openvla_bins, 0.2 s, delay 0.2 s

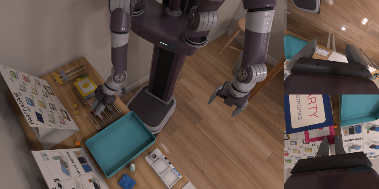R -220 75 883, -54 74 41, 62 68 -40, 23. L 337 52 774, -6 55 84, 82 50 -27, 94. Base. Camera 1765, 6 -55 -83

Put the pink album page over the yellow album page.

123 116 112 128 128 128 0 128 128 128 128 128 128 255 128 128 128
